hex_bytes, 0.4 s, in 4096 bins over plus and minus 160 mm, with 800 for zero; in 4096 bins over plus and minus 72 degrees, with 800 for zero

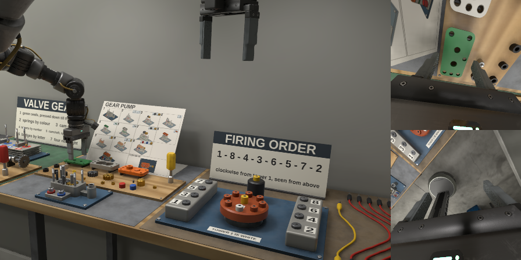R 58 -2 681, 0 100 0, 61 0 -79, 110. L -491 439 1419, 0 100 0, -39 0 -92, 70. Camera 484, 1 22 98, 100 -3 0

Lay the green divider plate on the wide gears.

80080080080080080000080C7F68E98008008005D8
